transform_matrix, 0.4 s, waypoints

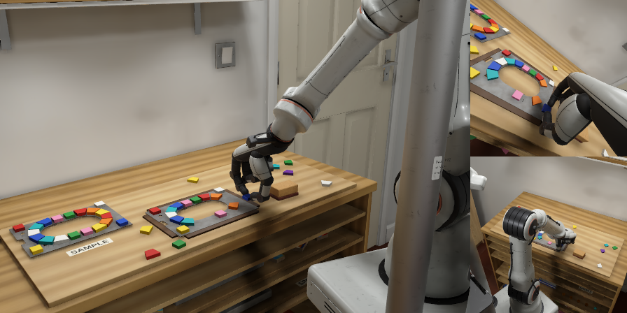R 503 167 38, 1 0 -100, 97 25 1, 5, tips 25 48 154, 25 86 156, 9 63 89, -14 61 80, -31 60 72. Base. Camera -536 608 550, 88 -34 -33, -36 -93 -1
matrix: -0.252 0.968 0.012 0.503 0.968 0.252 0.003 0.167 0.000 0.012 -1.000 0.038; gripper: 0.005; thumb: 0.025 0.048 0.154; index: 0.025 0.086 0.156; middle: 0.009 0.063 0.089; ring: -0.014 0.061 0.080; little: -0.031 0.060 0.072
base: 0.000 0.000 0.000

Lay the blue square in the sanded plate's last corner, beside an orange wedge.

matrix: -0.249 0.969 0.003 0.498 0.969 0.249 -0.004 0.168 -0.004 0.002 -1.000 0.029; gripper: 0.000; thumb: 0.025 0.054 0.152; index: 0.026 0.080 0.154; middle: 0.009 0.063 0.090; ring: -0.014 0.060 0.080; little: -0.031 0.059 0.072
